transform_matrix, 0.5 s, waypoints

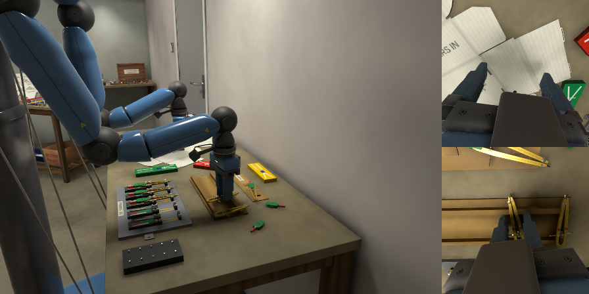R 526 -135 27, 0 0 -100, 37 -93 0, 28. L 400 287 57, 0 0 -100, 0 -100 0, 94. Base. Camera 420 -941 441, 11 94 -31, 99 -13 -2
right matrix: 0.931 0.366 -0.001 0.526 0.366 -0.931 0.000 -0.135 -0.001 0.000 -1.000 0.027; gripper: 0.028
left matrix: 1.000 0.000 0.000 0.400 0.000 -1.000 0.000 0.287 0.000 0.000 -1.000 0.057; gripper: 0.094
base: 0.000 0.000 0.000

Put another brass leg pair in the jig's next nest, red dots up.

right matrix: 0.930 0.368 -0.001 0.527 0.368 -0.930 0.000 -0.135 -0.001 -0.001 -1.000 0.030; gripper: 0.010
